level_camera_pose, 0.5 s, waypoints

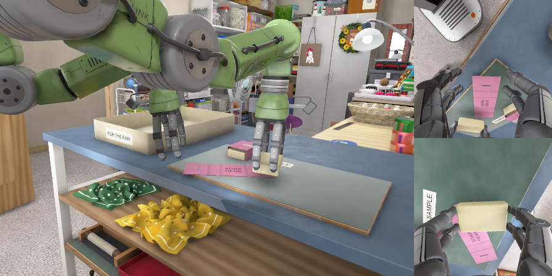R 148 212 644, 0 100 -1, -34 0 -94, 89, tips 18 -54 147, 18 51 147, -18 51 147, -18 -54 147. L -79 210 697, 18 98 -1, 4 0 100, 78, tips 18 47 147, 18 -47 147, -18 -47 147, -18 47 147. Base. Camera 1117, 1 25 97, 100 -2 0
R537553411500600499466500406089t500500500i500500500m500500500r500500500 L480552424518598499504500600078t500500500i500500500m500500500r500500500 B500500500

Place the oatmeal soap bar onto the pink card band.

R520557424500600500494500400075t500508501i500484500m500483500r500519500 Lt500500499
